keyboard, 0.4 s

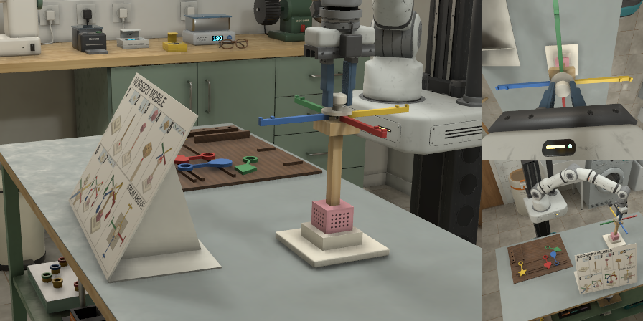R 167 266 1335, 0 100 0, 91 0 42, 28. Base. Camera 1338, 0 27 96, 100 -1 0

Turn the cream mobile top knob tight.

> w1 e10 x10
